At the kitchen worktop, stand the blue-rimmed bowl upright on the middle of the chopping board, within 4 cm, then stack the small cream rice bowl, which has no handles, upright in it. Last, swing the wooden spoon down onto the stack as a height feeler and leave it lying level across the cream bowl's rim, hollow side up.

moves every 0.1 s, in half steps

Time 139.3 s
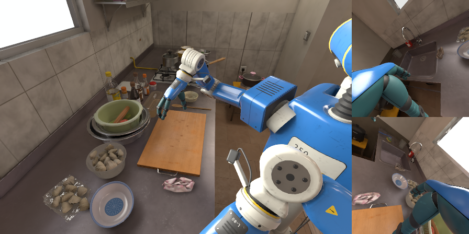C537 R497607396500600500418500442096t515488623i521606624m504606625e550613462 L515604273500600500582500558096t515512623i521394624m504394625e600580239

R504496500 L504498500
R504492500 L504494500
R503484499e500486500 L503484499e497486501
R503470499e500472500 L503468499e497472501
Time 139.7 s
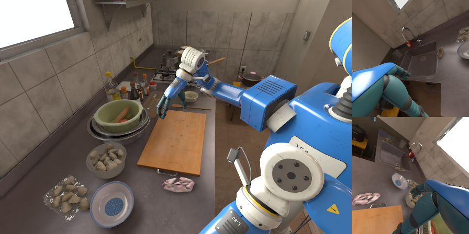C537 R497605396500600500418500442096t515488623i521606624m504606625e549612462 L515602273500600500582500558096t515512623i521394624m504394625e600579239

R503456499e500458500 L503454499e497458501
R504444500e498450499 L504446500e497452501
R504434500e496440500 L504434500e498444504
R504444500e496450498 L504444500e498452504
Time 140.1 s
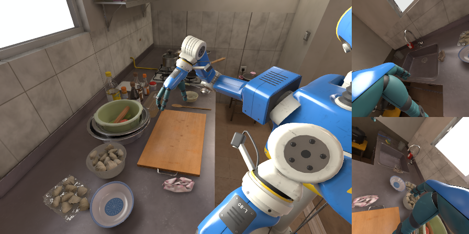C537 R497594396500600500418500442096t515488623i521606624m504606625e549602462 L515591273500600500582500558096t515512623i521394624m504394625e600570239

R504454500e500458500 L504454500e497458501
R503454499e500458500 L502456501e497458501
R503452499e500454500 L502452501e497454501
R503448499e500452500 L504448500e499452502
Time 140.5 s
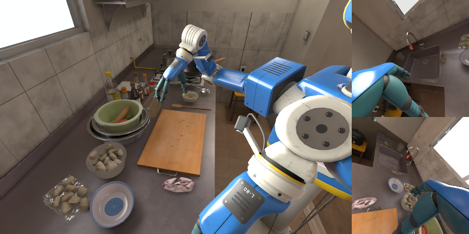C537 R497585396500600500418500442096t515488623i521606624m504606625e549594462 L515582273500600500582500558096t515512623i521394624m504394625e599561239

R504450500e500454500 L504452500e500454500
R504450500e500454500 L504452500e499454502
R504454500e502458501 L504456500e497458501
R503452499e500454500 L504452500e497456501
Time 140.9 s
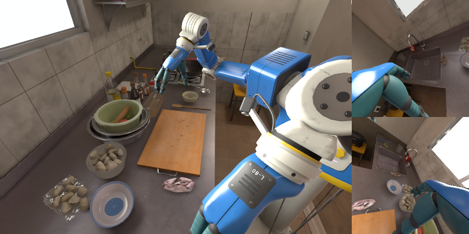C537 R497576396500600500418500442096t515488623i521606624m504606625e549584462 L515573273500600500581500558096t515512623i521394624m504394625e599552239

R503452499e502454501 L503452499e497454501
R504460500e504458502 L503460499e500456500
R504474500e506474502 L504474500e500472500
hold
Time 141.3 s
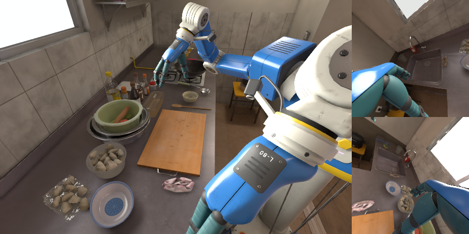C537 R497570396500600500418500442096t515488623i521606624m504606625e550577462 L515567273500600500581500558096t515512623i521394624m504394625e600543239

hold
hold
hold
hold
hold
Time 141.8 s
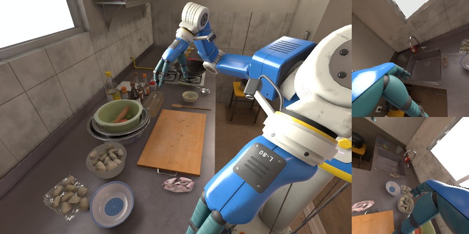C537 R497570396500600500418500442096t515488623i521606624m504606625e550576462 L515567273500600500582500558096t515512623i521394624m504394625e600543239

B495504493
B486511477
B476519462
L519490501 B473522457
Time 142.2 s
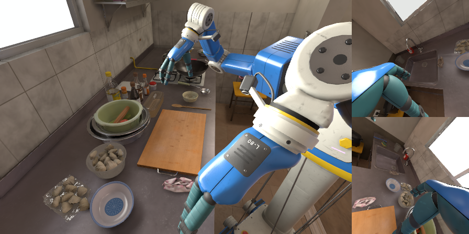C537 R504571404501600500415501447096t515488623i521606624m504606625e563576467 L515568281501600500585499553096t515512623i521394624m504394625e600543240

B476520463
B486512477
B496502488
B501495485
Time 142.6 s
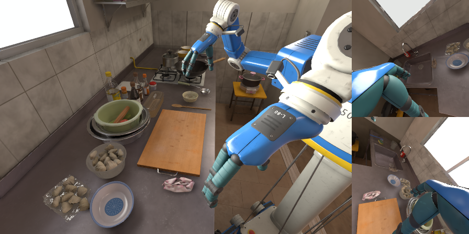C537 R522568413499600500411499454096t515488623i521606624m504606625e580576472 L524565289499600500589501546096t515512623i521394624m504394625e599543243

B502492474
B502489462
B503486450
B503484441
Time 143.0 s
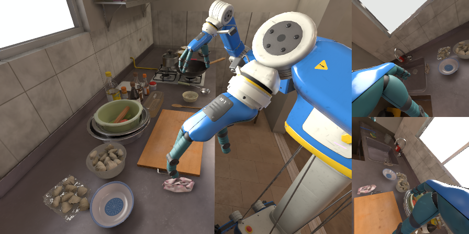C537 R522570430501600500407501464096t515488623i521606624m504606625e590576482 L510567307501600500593499536096t515512623i521394624m504394625e584543254

R512494507 B503482432
B503480427
B503479423
B503479422
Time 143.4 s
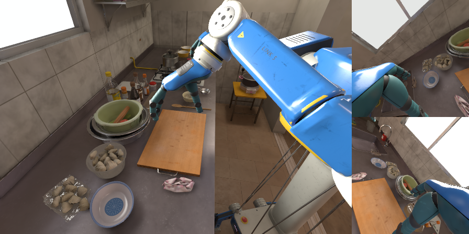C537 R537570463500600500401500484096t515488623i521606624m504606625e613577499 L499567345500600500599500516096t515512623i521394624m504394625e559543277

B503479423
B503480426
B503482432
B502484440
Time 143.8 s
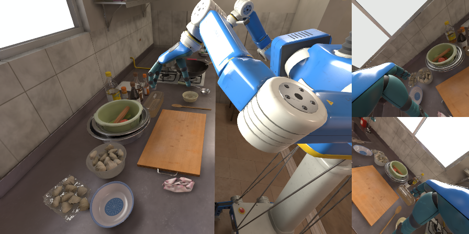C537 R558570494500600499400500506096t515488623i521606624m504606625e640577511 L495567386500600499600500494096t515512623i521394624m504394625e539543306

B502486449
B502489460
B502493473
B501497486
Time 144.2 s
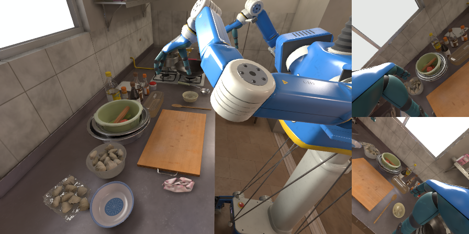C537 R572570508500600499402500518096t515488623i521606624m504606625e656576515 L497567409500600499598500482096t515512623i521394624m504394625e531543323

hold
hold
hold
hold
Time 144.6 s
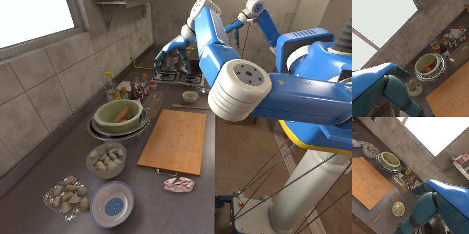C537 R573570507500600500402500519096t515488623i521606624m504606625e657576515 L497567409500600500598500481096t515512623i521394624m504394625e530543324

hold
hold
hold
hold
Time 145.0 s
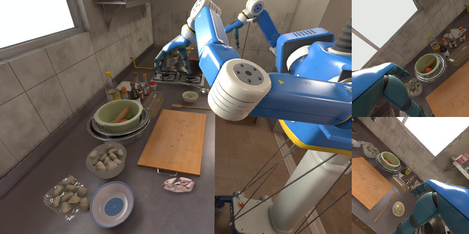C537 R573570508500600500402500519096t515488623i521606624m504606625e657576515 L497567410500600500598500481096t515512623i521394624m504394625e530543324

hold
hold
hold
Rt500496499i500505498m500502499
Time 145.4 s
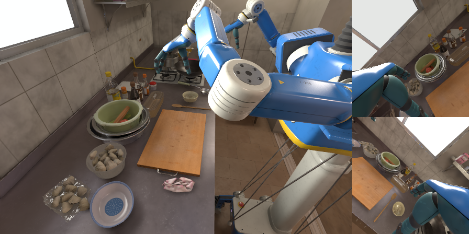C537 R573570508500600500402500519096t515488623i521606624m504606625e657576515 L497567409500600500598500481096t515512623i521394624m504394625e530543324

Rt500488495i500514493m500509495
Rt499482489i500520487m500516490
Rt501481486i500519485m500516488
Rt504486488i500513489m500515488
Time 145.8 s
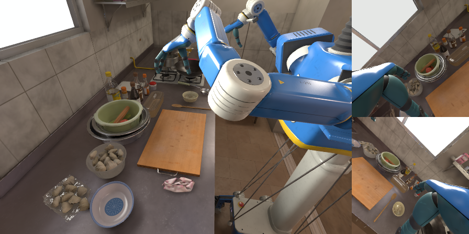C537 R573570508500600500402500519096t515470613i521624614m504621616e657576515 L497567409500600500598500481096t515512623i521394624m504394625e530543324

Rt501493493i500506493m500510492
Rt499497497
hold
L500502494t500494501i500506501m500507500
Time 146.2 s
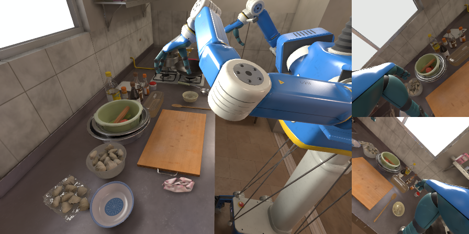C537 R573570508500600500402500519096t516464607i521629607m504630608e657576515 L497567409500600500598500481096t515512623i521394624m504394625e530543324

L496518479500496504500t500489501i500512501m500512500
L489538463501494509500t500488501i500514501m500512500
L483556446499490513500t500487500i500511500m500512500
L479570435498488514500t500488500i500511500m500512500
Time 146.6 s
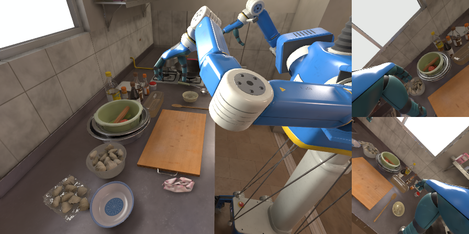C537 R573570508500600500402500519096t515463607i521630607m504630608e657576515 L495574404495600500599505485075t515499624i521409626m504408625e530547318

L478576428500488517500t500488500i500511500m500512500
L478580428500488517500t500487500i500511500m500512500
L478580428500488517500t500489500i500512500m500512500
L477580430498488516500t500490500i500507500m500511500e516534446
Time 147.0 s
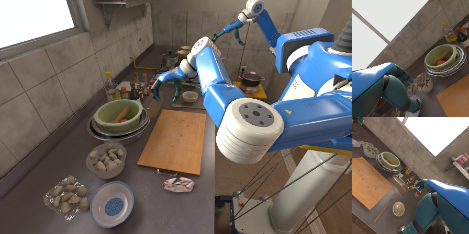C537 R573570508500600500402500519096t515463607i521630607m504630608e657576515 L489590390484599498598516493046t515483624i521423626m504423625e533556306

L477580430498486516500t500498500i500506500m500505500
L475580429500486517500t500498500m500503500
L477580430500488517500t500500499
L475580429499488519500t500492499i500506499m500504499
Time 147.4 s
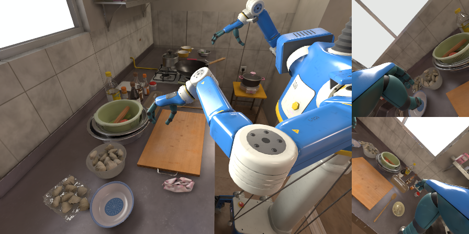C537 R573570508500600500402500519096t515463607i521630607m504630608e657576515 L484606376473596495596527502035t515479624i521429626m504429625e537564296

L475582429499486519500t499500500i500501500m500501500
L475582429500486517500t500494499i500504499m500502499e522540472
L477580430500488517500t500501500i500498500m500498500e522534472
L477580430498488516500i500498500
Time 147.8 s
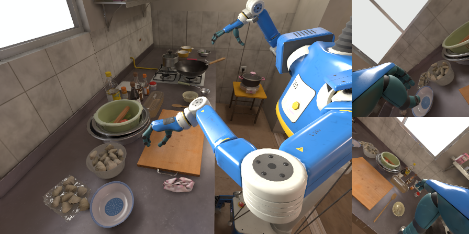C537 R573570508500600500402500519096t515463607i521630607m504630608e657576515 L478622363462592492592539510028t515475624i521433625m504431625e542572289

L474582431498486516500t500502501
L473582435499486519500
L470584440499488519500e515548500
L468584446500488517500e511548509
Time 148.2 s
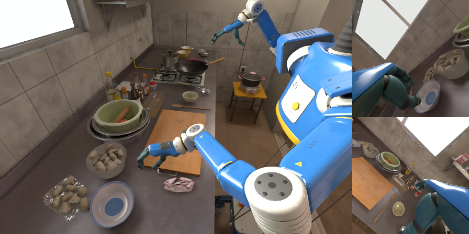C537 R573570508500600500402500519096t515463607i521630607m504630608e657576515 L472639350452587486585549517032t515477624i521430625m504429625e546581287

L465580458500488517500e504548521
L468576467500490515500
L470566479499492513500
L472554484500492511500
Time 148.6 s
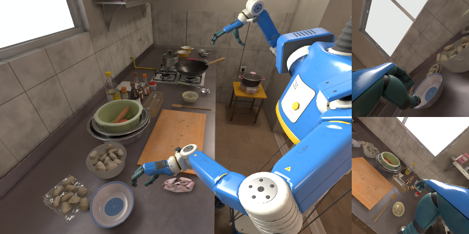C537 R573570508500600500402500519096t515463607i521630607m504630608e657576515 L465655343445582482578558523032t515477624i521430625m504429625e547591291

L477544488500494511500
L484532491499494508500
L492518494
hold
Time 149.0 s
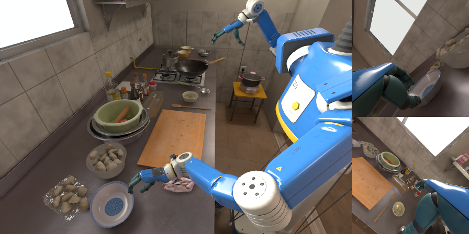C537 R573570508500600500402500519096t515463607i521630607m504630608e657576515 L461662341442579479574562526032t515477624i521430625m504429625e547597297

hold
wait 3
L502494496
hold
hold
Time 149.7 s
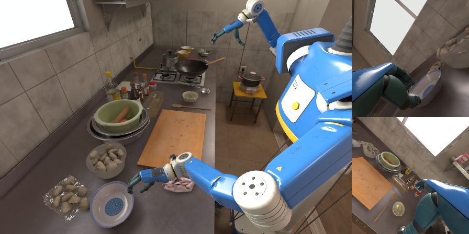C537 R573570508500600500402500519096t515463607i521630607m504630608e657576515 L460662341442579479574562526032t515477624i521430625m504429625e547597296

L503498497
hold
hold
L495508496
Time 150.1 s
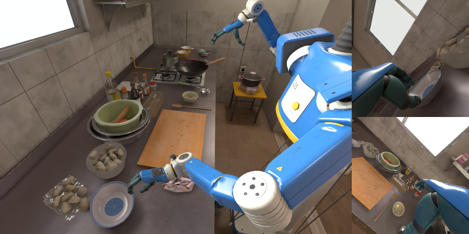C537 R573570508500600500402500519096t515463607i521630607m504630608e657576515 L461662341442579479574562526032t515477624i521430625m504429625e547597296

L485524494
L479538494e495516528
L475544492502500501500e495518533
L476542490
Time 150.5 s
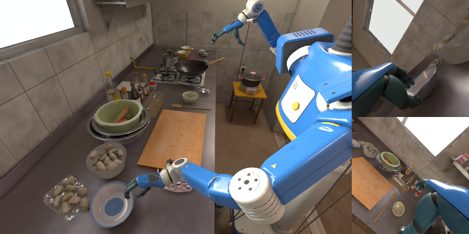C537 R573570508500600500402500519096t515463607i521630607m504630608e657576515 L456670340442579480574562526032t515477624i521430625m504429625e546600301

L480538490
L486530492
L488520493
L493512495
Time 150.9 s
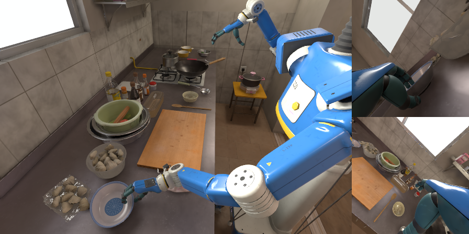C537 R573570508500600500402500519096t515463607i521630607m504630608e657576515 L453676339442579480574562526032t515477624i521430625m504429625e547604306

L497506497
L501500498
Lt500498500i500501500
Lt500494500i500504500m500504500
hold
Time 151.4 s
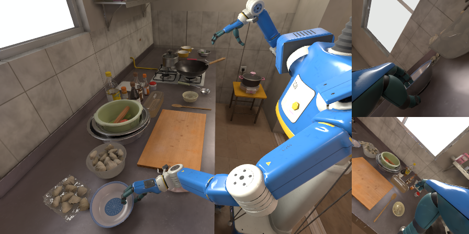C537 R573570508500600500402500519096t515463607i521630607m504630608e657576515 L452676339442579480574562526029t515475625i521431625m504430625e547604307

Lt500495500i500504500m500504500
Lt500495500i500504500m500504500
Lt500496500i500504500m500504500
Lt500496500i500505500m500504500
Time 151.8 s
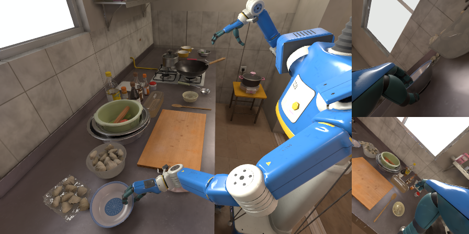C537 R573570508500600500402500519096t515463607i521630607m504630608e657576515 L452676339442579480574562526018t515468625i521437625m504436625e547604307

Lt500495500i500505500m500504500
Li500505500m500504500
Lt500495500i500505500m500504500
Lt500495500i500505500m500504500
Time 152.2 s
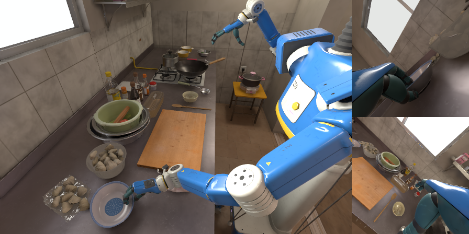C537 R573570508500600500402500519096t515463607i521630607m504630608e657576515 L452676339442579480574562526007t516463625i521442625m504440625e547604307

Lt500495500i500505500m500504500
Lt500501500i500505500m500504501
Li500501499m500504500
Lm500505500
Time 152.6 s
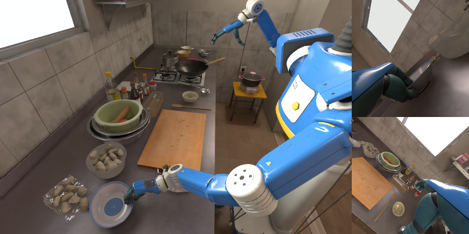C537 R573570508500600500402500519096t515463607i521630607m504630608e657576515 L452676339442579480574562526002t515463625i521446626m504445626e547604307

Lt500488496i499507497m500502498
Lt502473490i499517494m500506496
Lt505462480i498524488m501510493
Lt505462479i496526486m501512493
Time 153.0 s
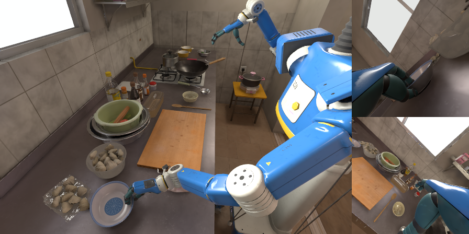C537 R573570508500600500402500519096t515463607i521630607m504630608e657576515 L452676339442579480574562526000t516460624i525448625m505446625e547604307

hold
hold
L505490498498500506500t505466481i497524487m499510494
L509482499495500513500t504472487i498520490m498508496
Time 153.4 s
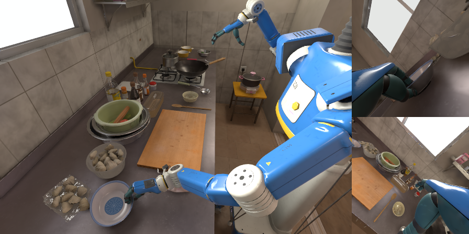C537 R573570508500600500402500519096t515463607i521630607m504630608e657576515 L452676339441578480573563526000t515459624i521448625m506447624e547604307

L512476503492500520500t504473487
L517474507490500524500
L526466515491504527500
L540458523493508523500t506470485i499522489m501510495
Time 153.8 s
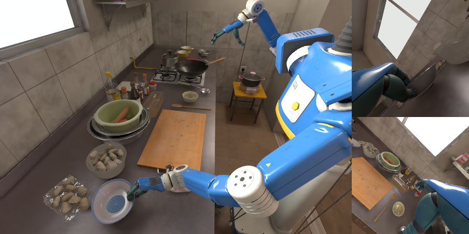C537 R573570508500600500402500519096t515463607i521630607m504630608e657576515 L455671340430567476563574521000t514459624i520448625m503446625e548606306

L556452538497512514500t507467482i499525487m501511494e500484474
L570450550498516506500t508464479i498527485m501512493e500480468
L579452560499518502500e498480473
L583460566500518500500t508464480
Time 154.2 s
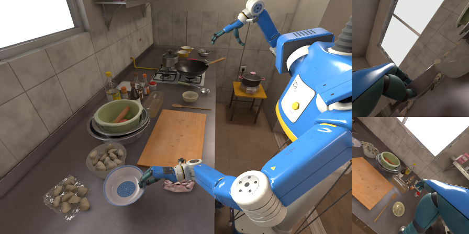C537 R573570508500600500402500519096t515463607i521630607m504630608e657576515 L468662350424562482561578514000t514459624i521448625m502446625e549603300

L579468571500518500500
L575474576500520500500
L571480581500520500500e495506517
L567484586500520500500e493508527
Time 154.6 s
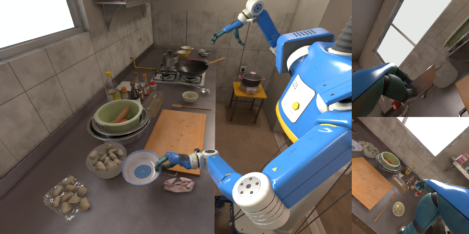C537 R573570508500600500402500519096t515463607i521630607m504630608e657576515 L482657366423563492563578506000t514459624i521448625m502446625e549603300

L561490590500520500500e491512537
L557496593500520500500e495518543
L553500593500520500500e495520550
L550502594500520500500e498520553
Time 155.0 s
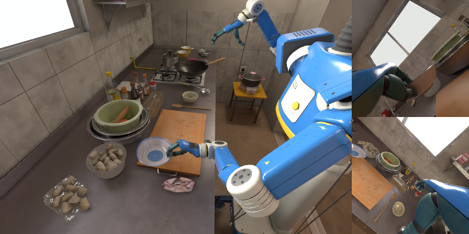C537 R573570508500600500402500519096t515463607i521630607m504630608e657576515 L494656384423563503563578497000t514459624i521448625m502446625e547606308

L549502596501520498500i497528484m503512494e498520558
L549502596501520498500e500518558
L549502596500520500500e501516561
L550502594502520501500e503516562
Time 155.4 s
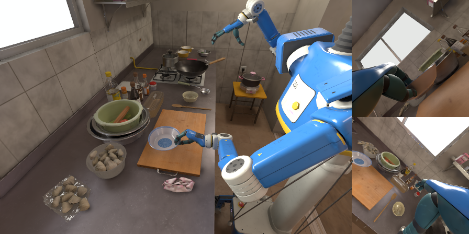C537 R573570508500600500402500519096t515463607i521630607m504630608e657576515 L503657405424564513563577488000t514459624i521448625m503446625e547610320

L548504593502518501500e506516565
L548508593501518498500e510516567
L543512585500518500500e514516562
L540520572501518498500e516514552
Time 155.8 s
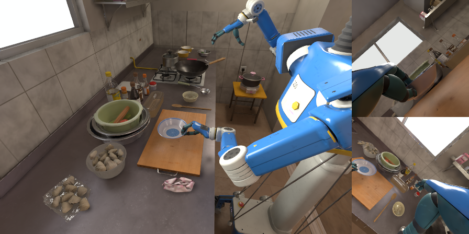C537 R573570508500600500402500519096t515463607i521630607m504630608e657576515 L512659424427564522561577481000t514459624i521448625m503446625e549613333

L529526551499514493500e513510538
L518528531496508488500e509506525
L508530512495504487500e505506513
L504526502496502488500e504506506
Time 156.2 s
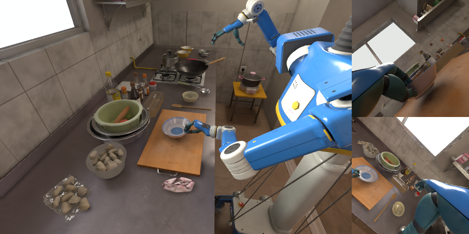C537 R573570508500600500402500519096t515463607i521630607m504630608e657576515 L516666432433569525565572475000t514459624i521448625m503446625e551614338

L502516496e503502503
Le501500503
L503498499500500500500
hold
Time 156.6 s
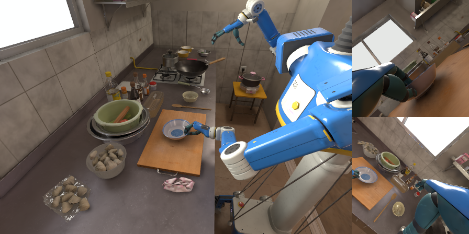C537 R573570508500600500402500519096t515463607i521630607m504630608e657576515 L516668432435572525567570474000t514459624i521448625m503446625e551615338

hold
L502498496i497529483
L502500496
L502504496
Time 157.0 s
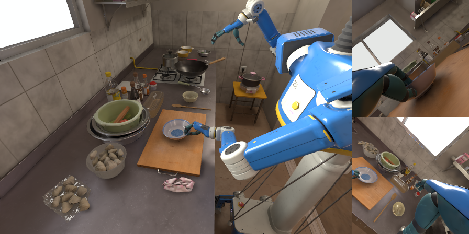C537 R573570508500600500402500519096t515463607i521630607m504630608e657576515 L516669432435572525567569474000t514459624i521448625m503446625e552615338

L501506498500498500500
L503506499
L503504499
L501504498
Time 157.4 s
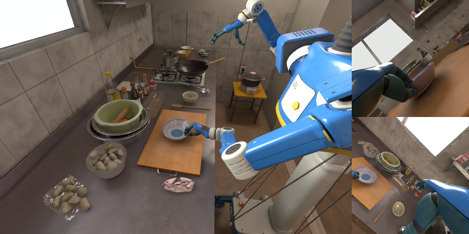C537 R573570508500600500402500519096t515463607i521630607m504630608e657576515 L516671432435572524567569475000t514459624i521448625m503447625e553616339

L501506498
L502508496
L502510496
L501496498
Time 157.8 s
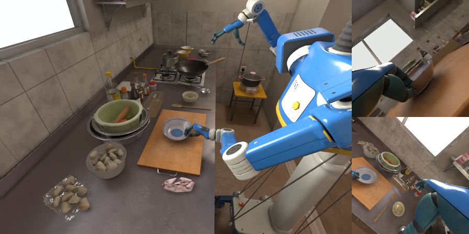C537 R573570508500600500402500519096t515463607i521630607m504630608e657576515 L517672432435572524567570475000t515459624i521448625m503447625e553617340

hold
hold
hold
hold
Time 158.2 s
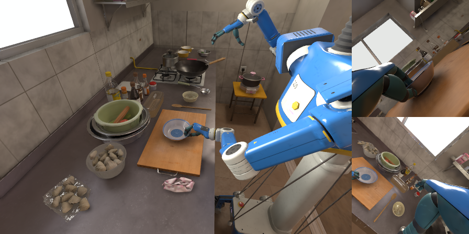C537 R573570508500600500402500519096t515463607i521630607m504630608e657576515 L516671432435572524567569474000t515459624i521448625m503447625e553616339

hold
Lt505477490i498519491m501507497
Lt501496499i500503499m500501500
Lt500502500i500498500m500498500
